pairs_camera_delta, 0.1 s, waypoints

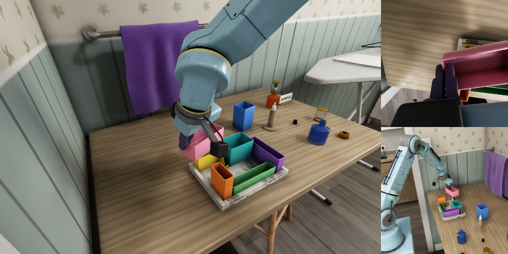R -13 37 430, -19 70 69, 70 -40 59, 2. Base. Camera 385, -4 -85 -52

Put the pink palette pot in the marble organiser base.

position x=+34 y=-6 z=-1 rotation rx=+0.1 ry=+5.4 rz=+3.3 grip=-2 | base forward=+0 left=+0 turn_left=+0.0
